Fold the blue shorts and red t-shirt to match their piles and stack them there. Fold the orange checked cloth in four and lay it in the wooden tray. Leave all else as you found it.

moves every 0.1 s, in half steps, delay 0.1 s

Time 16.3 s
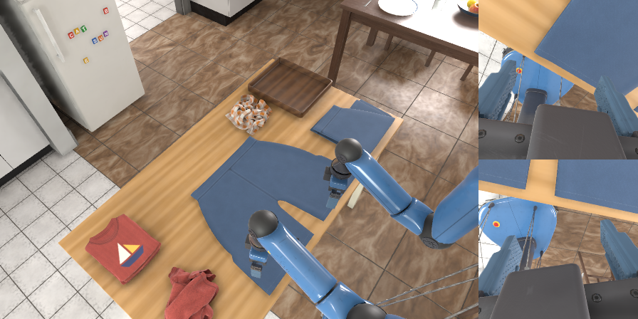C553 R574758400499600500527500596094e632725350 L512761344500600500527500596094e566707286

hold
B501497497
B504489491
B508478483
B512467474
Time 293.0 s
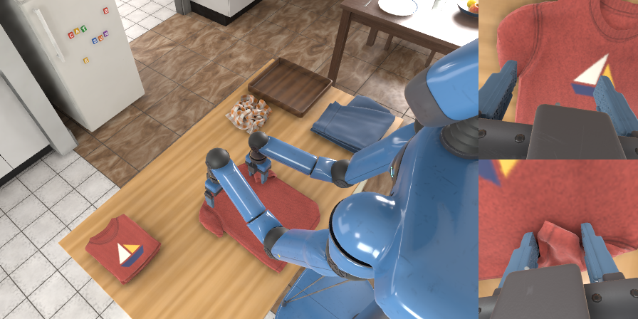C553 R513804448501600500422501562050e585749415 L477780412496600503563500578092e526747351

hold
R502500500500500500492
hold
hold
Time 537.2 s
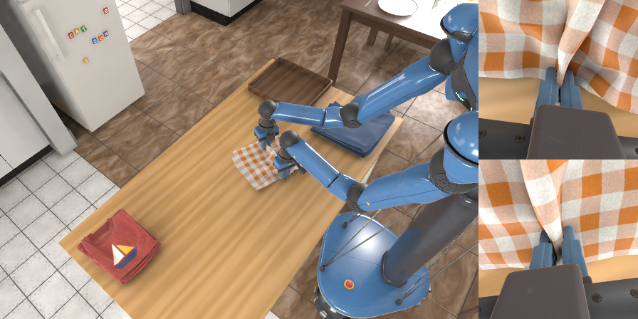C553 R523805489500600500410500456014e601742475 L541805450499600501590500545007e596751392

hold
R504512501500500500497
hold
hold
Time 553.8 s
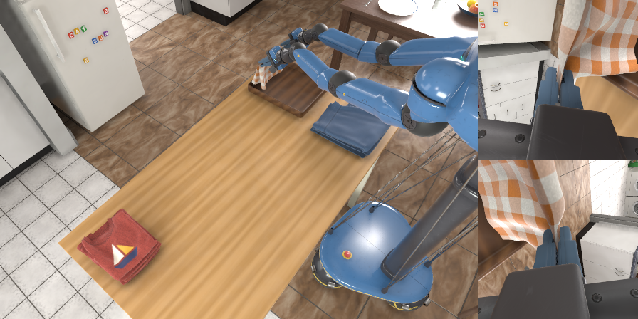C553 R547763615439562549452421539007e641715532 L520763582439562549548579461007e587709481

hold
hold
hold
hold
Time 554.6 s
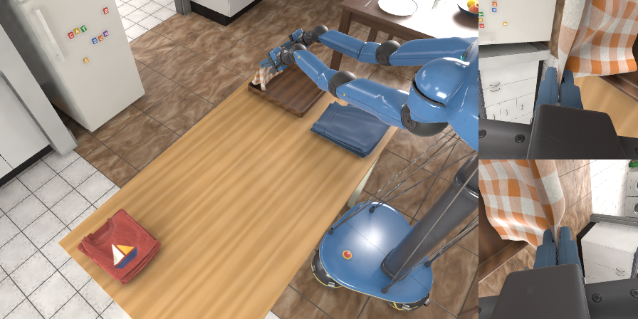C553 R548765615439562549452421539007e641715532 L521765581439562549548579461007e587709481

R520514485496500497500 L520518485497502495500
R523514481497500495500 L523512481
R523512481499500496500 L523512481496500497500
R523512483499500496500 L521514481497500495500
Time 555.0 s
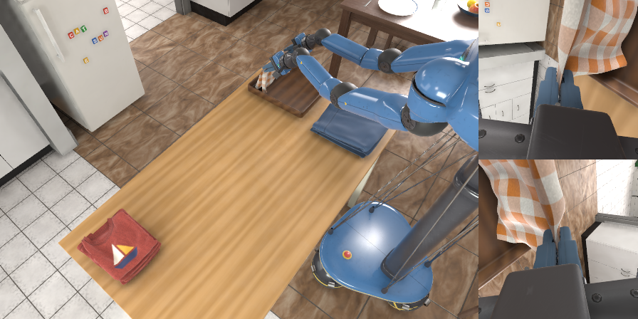C553 R552769612440564548450424541007e645722529 L525769578441564549550577459007e590718477

R521514483496500497500 L521514483
R520516485496502497500 L521516483496500497500
R520518485 L520516485
R521516483498500498500 L520516485498500498500
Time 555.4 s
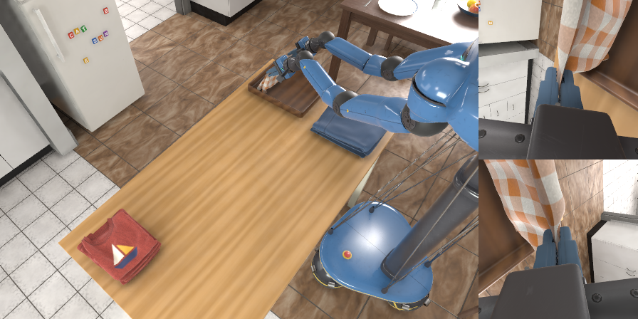C553 R557772608442567547448426542007e649729526 L530772574442567547552574457007e593725473

R521516483499500496500 L521516483499498496500
R520518485498500498500 L521518483
R518518484496500497500 L518518484498500498500
R518518484 L518520484496500497500
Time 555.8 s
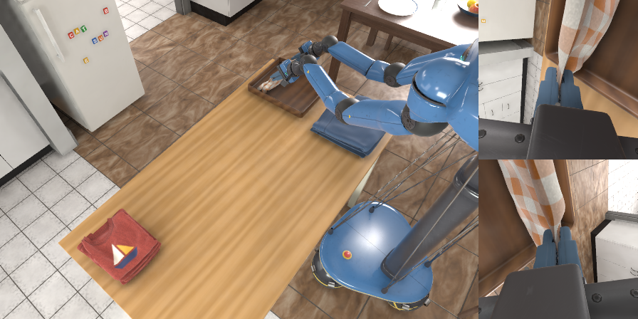C553 R562776604444569546447427544007e652734523 L534776570444569546554573457007e595730469

R518518484498500498500 L518518486
R520522485 L518520484498500498500
R518518486498500498500 L518520484498500498500
R518520486 L518520484498500498500
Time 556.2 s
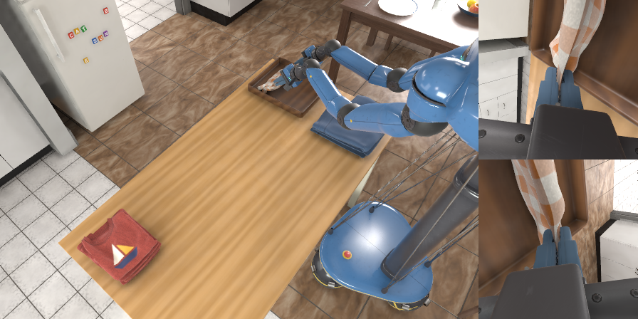C553 R566781601445570545445429545007e656738520 L538781567445571544555571456007e597734466

R518520486498500498500 L518518486498500498500
R518522484 L518522486496500497500
R516520486498500498500 L518520486498500498500
R518522486497500495500 L516520484498500498500
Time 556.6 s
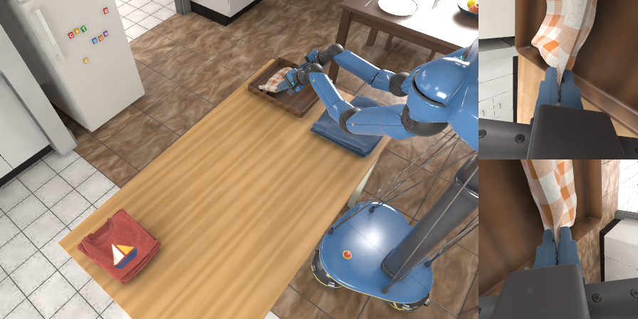C553 R570785598446572544444430545007e659741517 L542785564446572543556569454007e599737463

R518520486 L516522484498500498500
R516520484498500498500 L516522486498500498500
R516520486498500498500 L518522486498500498500
R516522486498500498500 L518520488498500498500
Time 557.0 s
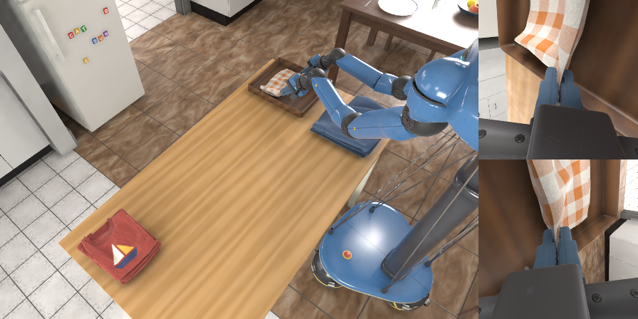C553 R573790595448574543443433547007e661744514 L546790561447574542557567454007e601740460

R518522486498500498500 L516522486498500498500
R518520486 L516522486498500498500
R518520486 L518520486
R516518486 L518518486
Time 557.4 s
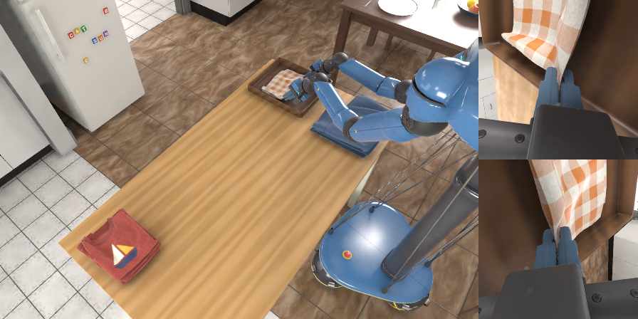C553 R577795592449575542442434547007e664747512 L550795558449575541559566453007e603742458

R514514488 L514514488
R509510491 L509508491
R505506495 L505506495
R502502498 L502502498
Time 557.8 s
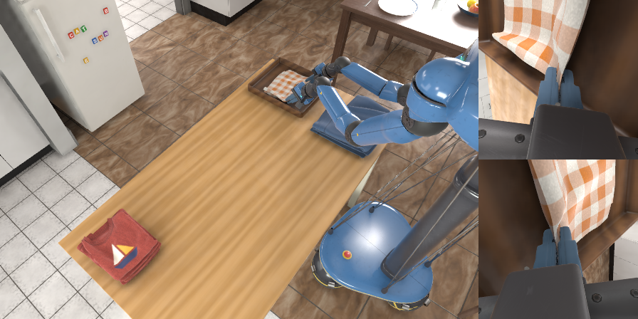C553 R580798589449575542442434547007e667749509 L553798555449575541559566453007e605744455

hold
R500500500498500500500
hold
hold
R502504498502500500500 L502504498
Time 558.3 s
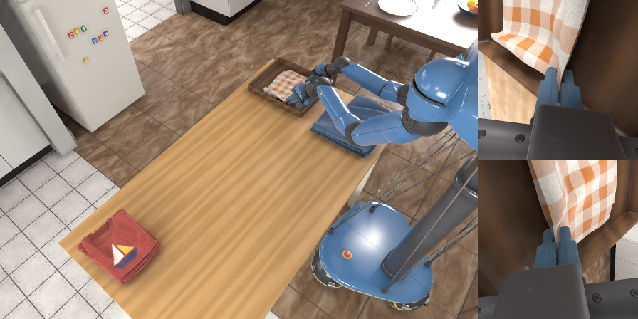C553 R580798589449575541442434548007e667749509 L553798555449575541559566453007e605744455

R505508497 L502508498502502502500
R503506496502498500500
R500500500502498500504 L500500500500500500504
R500496502
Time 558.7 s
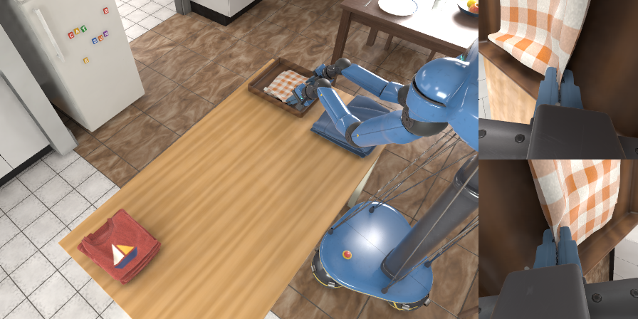C553 R580800589448575542442433546007e668749509 L553799555448574542558567453007e605745454

R498496502500502500516 L498496502500500500516
R495494503 L495494503
R493492503500500500517 L493492505500500500524
R493492505 L493492503
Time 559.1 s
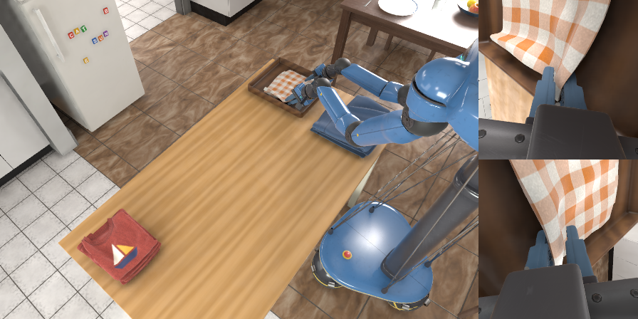C553 R580799590449575542442433547023e667749509 L552799556448575542558567453019e605744455

R495494503 L495494503
R498496502 L498496502
hold
R500498500
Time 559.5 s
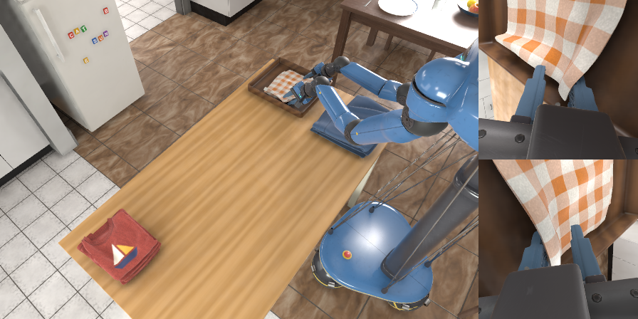C553 R579798590448575542442433547031e666748510 L551798557448575542558567453031e604744456

hold
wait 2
R505494497 L505494497
R507488493 L509488493
R512484490 L514484490
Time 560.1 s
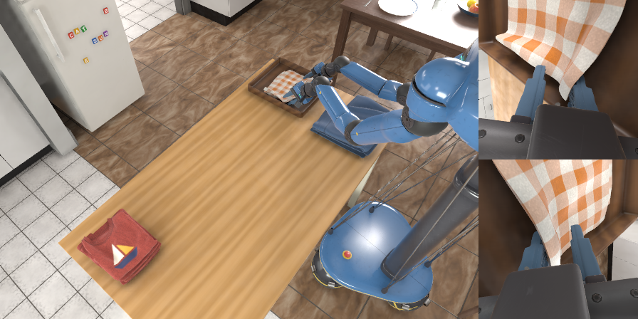C553 R579797590448574542442433546031e667748510 L552797556448575542558567453031e605744455

R516480486 L516480488
R518478486 L516476486
R518478486 L516476486
R516476488 L516478488
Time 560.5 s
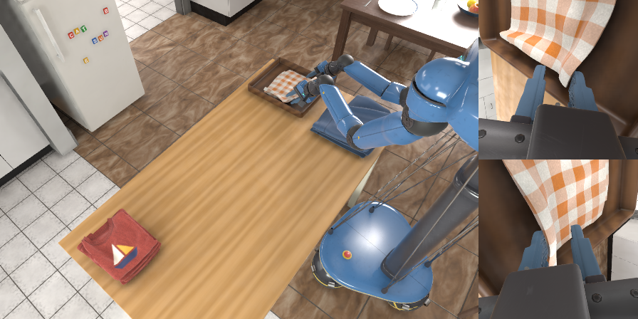C553 R582793588448575542442433546031e670751507 L555793554448575542558567453031e606746452

R516478486 L516480486
R516478486 L516478486
R516478486 L516476486
R516478486 L518478486
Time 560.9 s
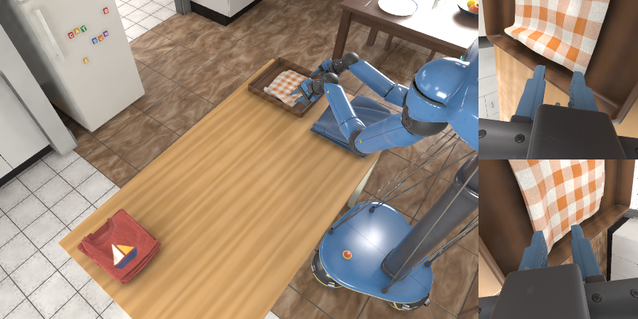C553 R586788585448575542442433546031e673753504 L558788551448575542558567453031e608749449

R516478488 L518478488
R516478488 L516478488
R516478486 L514478486
R516478486 L516478486
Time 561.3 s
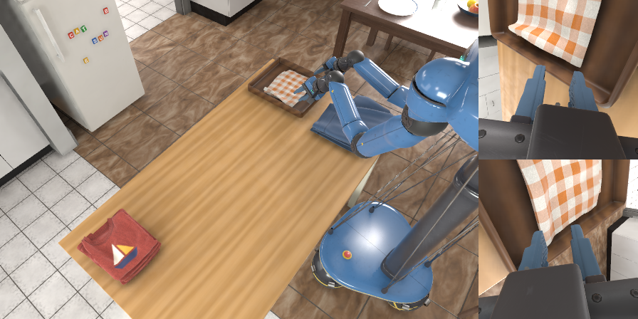C553 R590783582448574542442433546031e676754501 L562783548448575542558567453031e610750446

R516478488 L516478488
R514482490 L514482490
R509488493 L509488491
R505494497
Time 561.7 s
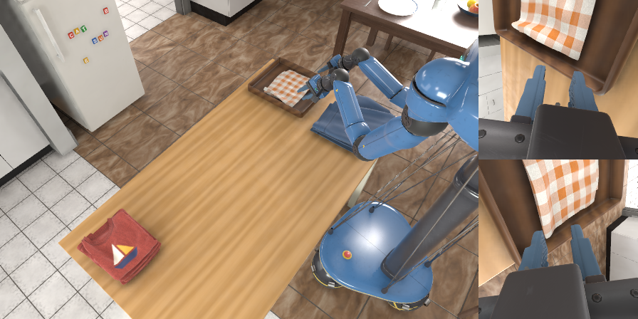C553 R593778579448574542442433546031e678755499 L566778545448575542558567453031e612751444

L500498500
hold
hold
R502488500 L490494511500500500497
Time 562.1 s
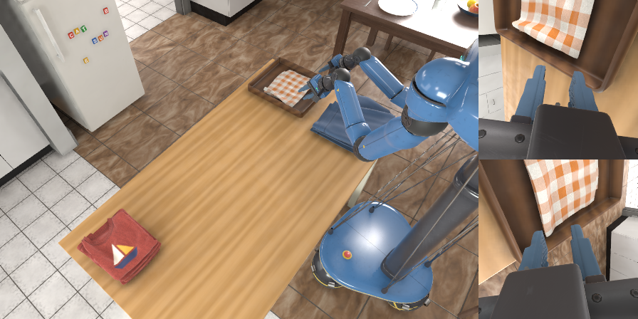C553 R594778578448575542442433547031e678755499 L566778545448575542558567453031e612752443

R502476500500500502505 L480486523500502500493
R501462504 L471482534502502502500
R499452506500500500509 L465478546502504502493
R499448508 L463478549
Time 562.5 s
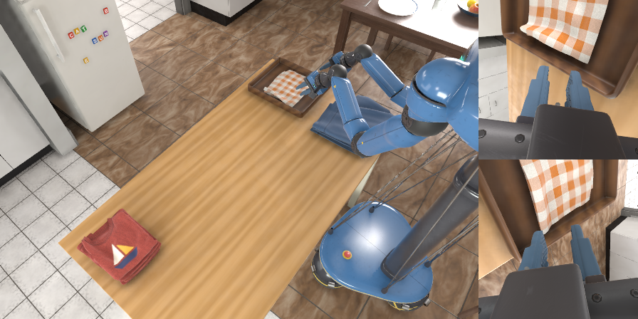C553 R594773579448574542442433547031e678755500 L562775549448574543557567453024e610749448

R499446508500500500505 L463480549502504500497
R499444508 L465484548
R499442508500500500506 L465486548502504502497
R499442510 L467490548
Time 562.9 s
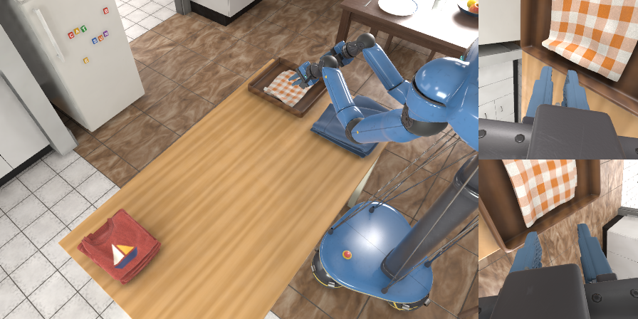C553 R594761580448574542442433547045e674753504 L554771561449573545555568452017e605742458

R498440512500500500507 L469492548502504500500
R496440516 L469494548502504500500
R493438517500500500508 L469494548500504500496
R493436517 L471494548500504500500
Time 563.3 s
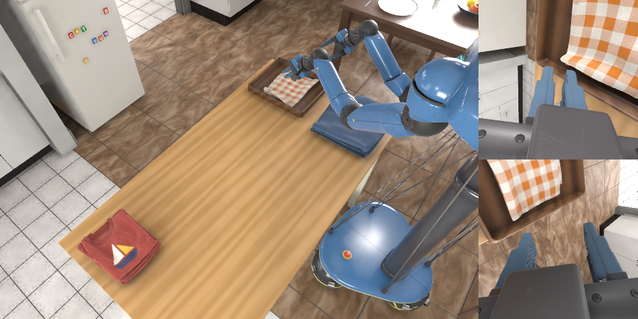C553 R593747583448574542442433546058e669749510 L546770572450573547553569451014e600733468

R493438517498500500505 L473496547502504502500
R496450516 L480498538502504502500
R496464512 L488498527
R497480504 L494498513
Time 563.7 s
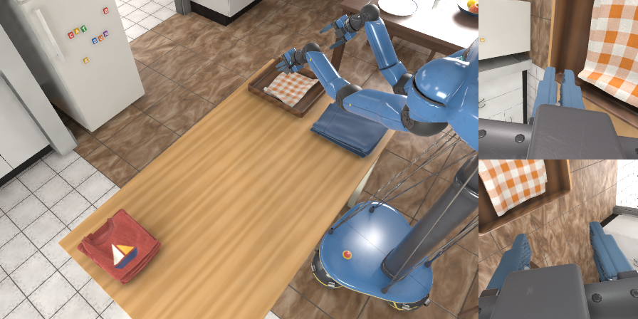C553 R592734587448575542442433547071e663743518 L540769582450572548551569449009e595719478

R500494500
hold
hold
L500500500500502500500
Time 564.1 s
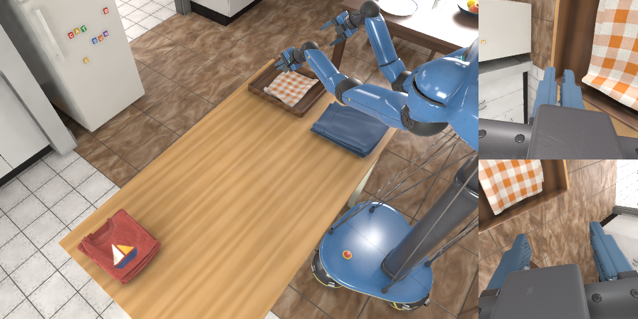C553 R592732588448575542442433547071e662742519 L540769583450572549551569449009e594716480

R500508500e500510498 L500508500e498510498
R500522500e500524498 L500522500e500524500
R500536500e502538498 L500538500e500536500
R500548500e503544496 L500546500e500538502
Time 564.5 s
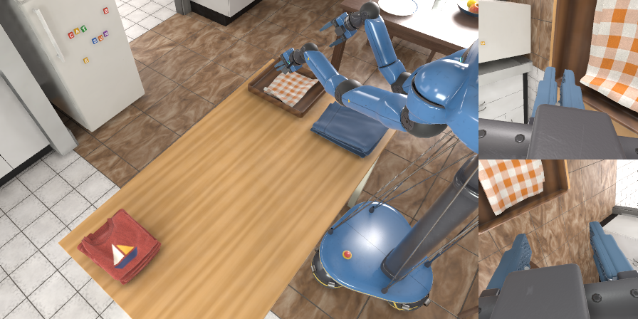C553 R592735588448574542442433547071e662744519 L540771583451572549551569449009e594718480

R500550500e505544495 L500548500e500536502
R500542498e503542496 L500542500e500536502
R500536498e500540500 L500536500e500540500
R500538500e500542500 L500538500e500542500
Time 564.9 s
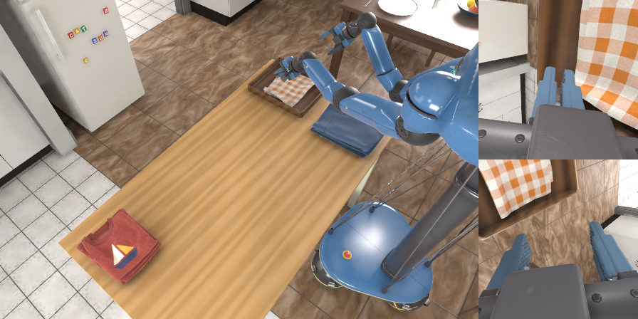C553 R592745588448575542442433547071e663754518 L540782584451572549551569449009e594727480

R500542500e500542500 L500542500e500542500
R500542500e502542498 L500542500e500542500
R500534500e500538502 L500534500e500544498
R500520498e495530505 L500520498e503540496
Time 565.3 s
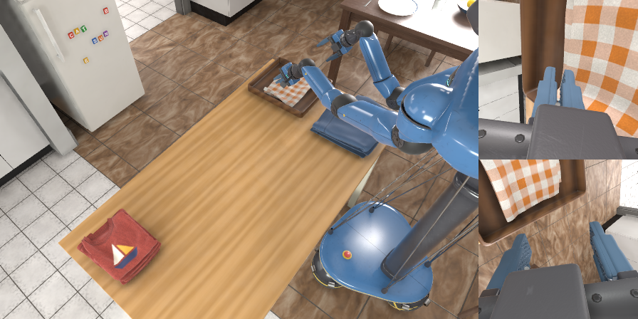C553 R592755588448574542442433547071e663763518 L540791584451572549551569449009e594736480

hold
hold
L502498500
hold
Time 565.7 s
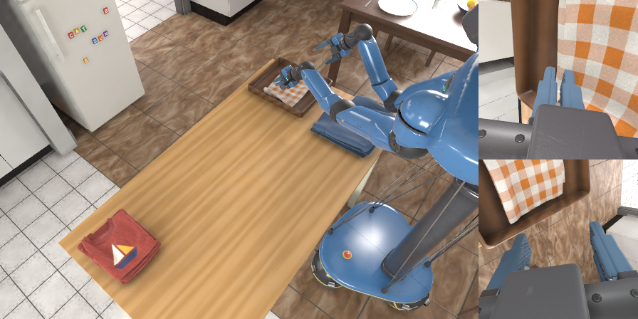C553 R591757588448575542442433547071e662767519 L539794583451572549551569449009e594741480

hold
L498506500500498500500
L496512499
L492516499500498498500
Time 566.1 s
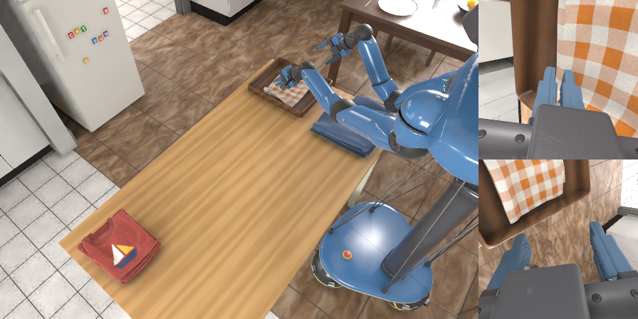C553 R592757588448575542442433547071e662767519 L539794584451572549551569449009e594740480

L490520497498496498500
L489516494498494498500
L491510493
L489504490498496500500
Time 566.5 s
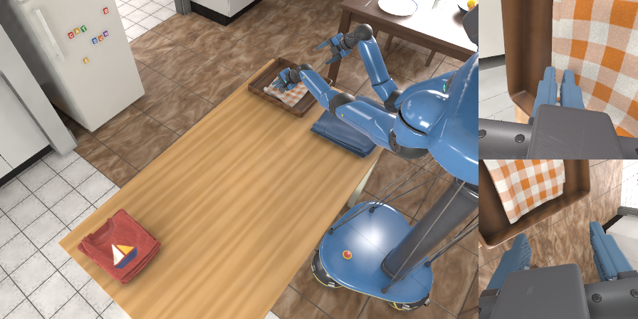C553 R592757588448575542442433547071e662767519 L537798583450573547553568450009e592735483

L486502486498494498500
L484500484500494498500
L485504480498494500500
L482500481498496500500
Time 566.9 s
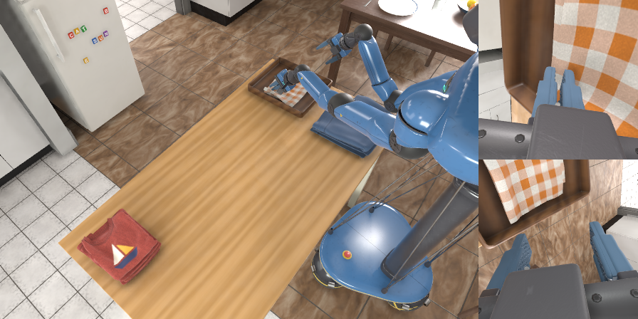C553 R592757588448575542442433547071e662767519 L534799580449574544556567452009e591736481

L484500482498496498500
L486502482
L486502484
L488502486500498500500
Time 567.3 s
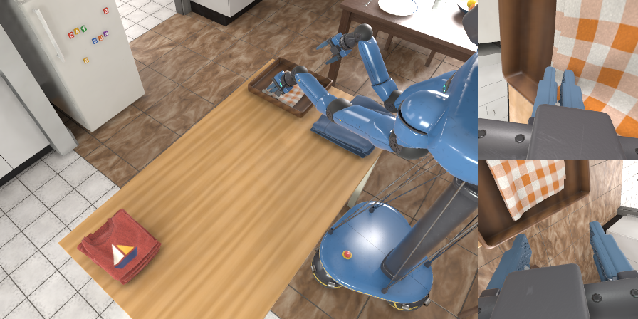C553 R592757588448575542442433547071e662767519 L531799576449575542558566453009e590740479

L491498491
hold
L498500498498500500500
hold
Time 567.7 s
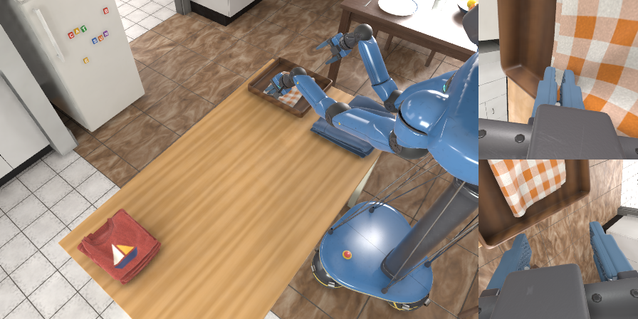C553 R591757588448575542442433547071e662767519 L529800574448575542559566453009e590742477

hold
hold
L502488498
L505476497500500498500
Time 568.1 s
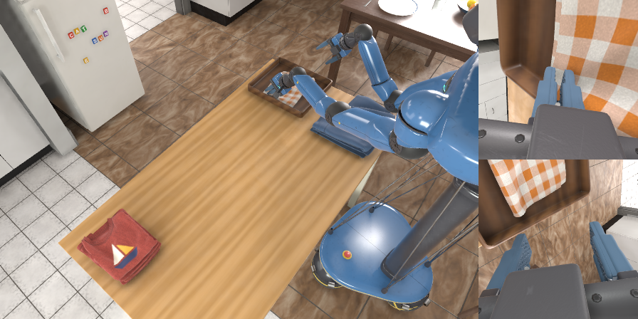C553 R592757588448575542442433547071e662767519 L529800574449575541559566453009e589742477

L507464493
L509456491502500500504
L514454488
L516452486500500500512
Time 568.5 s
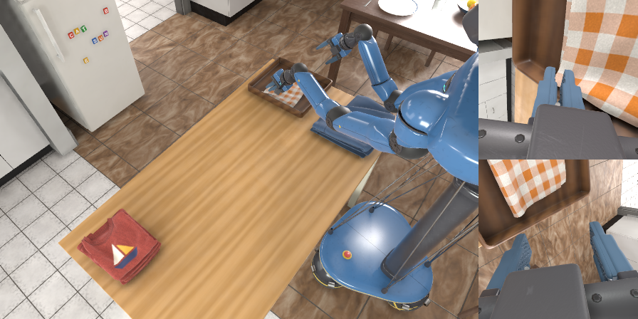C553 R591757588448575542442433547071e662767519 L530792573449575542559566453009e591746474

L518454484
L521454483500500500509
L521456481
L523460481500500500507
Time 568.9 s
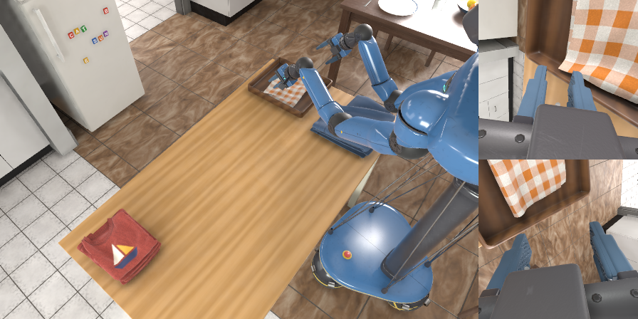C553 R592757588448575542442433547071e662767519 L534782569449575542559566453030e593751471

L523464481
L525466479498500500506
L525470477
L525470477500500500506
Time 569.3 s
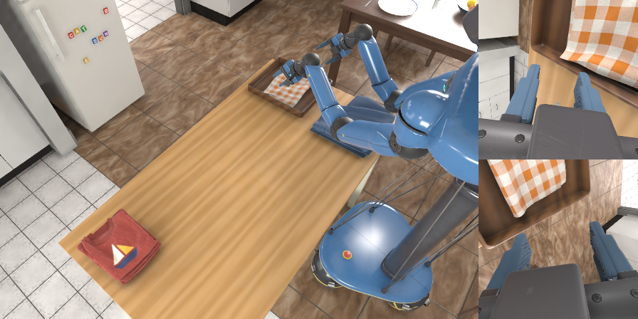C553 R592757588448575542442433547071e662767519 L540773565449576542559566453043e596755469

L530472476
L532474476500500500506
L532476474
L533476470500500502506
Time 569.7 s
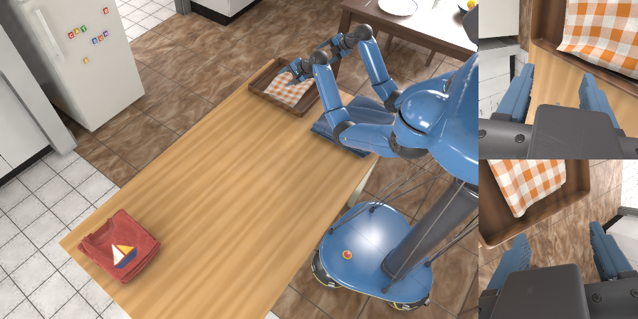C553 R591757588448575542442433547071e662767519 L546767559450575542559566453055e599758467

L535476471
L536480471500498500506
L539482469502498500500
L539486467502500502503
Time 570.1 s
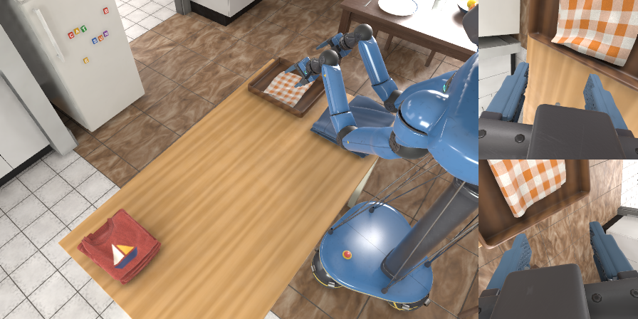C553 R592757588448575542442433547071e662767519 L554762553449575542559566453067e602762464

L532488474
L523492483
L511496492
L503500496
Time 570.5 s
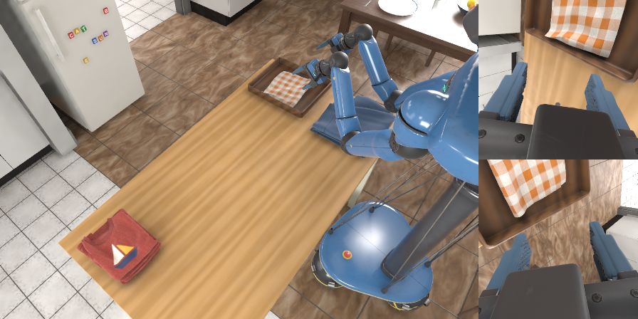C553 R592757588448575542442433547071e662767519 L561759547448574543558567454070e606765461

hold
hold
R502496500 L500496500
R502486500e502488500 L500486500e500486502
R500472500e502472498 L500472500e500472500
